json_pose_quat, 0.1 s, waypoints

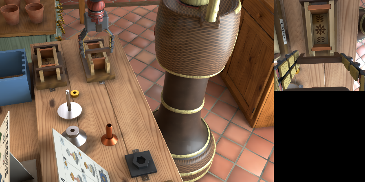R 434 295 131, 1 -1 -100, -93 -37 -1, 107. Base. Camera 181 1433 941, 5 -75 -66, -99 -11 5
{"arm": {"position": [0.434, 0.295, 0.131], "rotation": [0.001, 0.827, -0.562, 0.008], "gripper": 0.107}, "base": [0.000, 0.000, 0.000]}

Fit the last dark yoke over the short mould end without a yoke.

{"arm": {"position": [0.425, 0.302, 0.121], "rotation": [0.000, 0.829, -0.560, 0.004], "gripper": 0.096}, "base": [0.001, -0.001, 0.000]}
